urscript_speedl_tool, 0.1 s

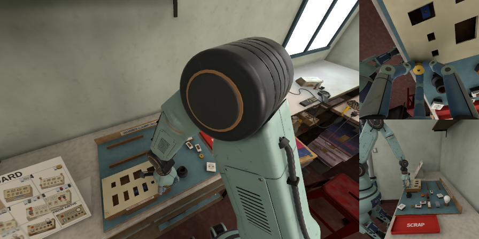R -59 653 248, 0 100 -1, 41 0 91, 19, tips 0 -18 146, 14 8 146, -15 10 146. Base. Camera 732, 0 70 71, 100 0 0

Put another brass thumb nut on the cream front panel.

speedl(in_tool([-0.004, -0.003, 0.001, 0.01, 0.00, 0.81]), a=5)
rq_move(248)
set_thumb([0.000, 0.000, 0.000])
set_index([-0.014, -0.007, -0.010])
set_middle([0.000, 0.000, 0.000])
set_base([0.000, 0.000, 0.00])
